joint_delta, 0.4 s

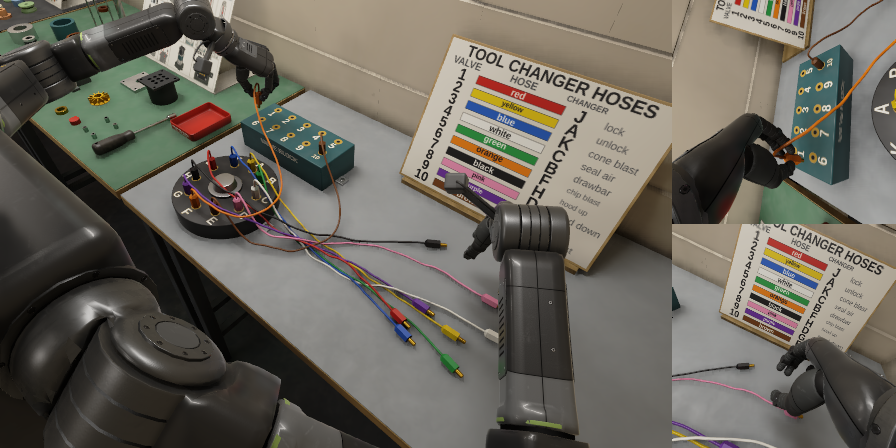R joints 40 60 -31 105 63 -64 36, 516 -299 114, 5 30 -95, 100 0 5, 30, tips 15 24 124, 24 69 125, 6 69 125, -10 41 66, -21 39 60. L joints 72 52 -61 89 69 -66 -20, 586 293 144, 21 28 -94, -68 73 6, 7, tips 15 -33 124, 25 -54 126, 6 -56 124, -11 -43 56, -22 -42 51. Torso joints 315. Base. Camera 17 -406 645, 53 43 -73, 64 -77 0

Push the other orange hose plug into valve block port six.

R537525462480451441403499t500500500i500500500m500500500r500500499l500500499 L478502496502488522501493t502490497i498508497m500502499r500500500l501501500 B500500500
